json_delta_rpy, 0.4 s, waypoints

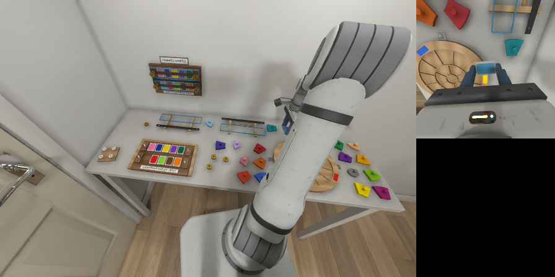R 463 -311 914, 1 -1 -100, 98 -19 1, 45. Base. Camera 1 138 1444, 65 -10 -75, -15 -99 0

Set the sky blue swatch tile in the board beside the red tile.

{"arm": {"position": {"x": -3.4, "y": 145.2, "z": -0.1}, "rotation": {"roll": 0.3, "pitch": -0.1, "yaw": -1.1}, "grip": 0.36}}
